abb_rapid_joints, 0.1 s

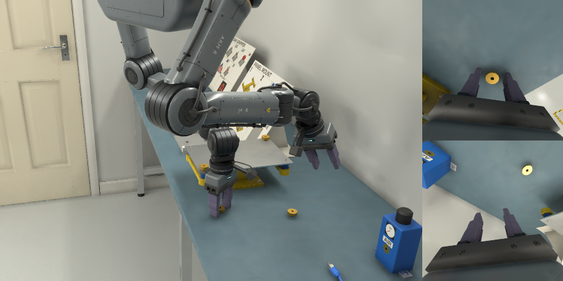R joints -44 -1 7 129 5 -56 -26, 279 -329 185, 47 -17 -87, -22 93 -30, 46. L joints 9 1 -85 74 -29 -72 -149, 108 -110 16, 0 0 -100, -99 -15 0, 50. Torso joints 709. Base. Camera -693 -855 708, 65 64 -40, 71 -70 2
T_ROB_R: MoveAbsJ [-43.9,-0.7,7.4,129.0,4.8,-56.3,-26.4], vmax, fine, tool0;
T_ROB_R: g_MoveTo 45.9;
T_ROB_L: MoveAbsJ [8.9,0.8,-84.8,73.9,-29.2,-71.6,-148.6], vmax, fine, tool0;
T_ROB_L: g_MoveTo 49.9;
Set_torso [708.6];
Set_base [0.0,0.0,0.0];

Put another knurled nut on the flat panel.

T_ROB_L: g_MoveTo 9.9;
Set_base [-0.1,0.1,0.0];
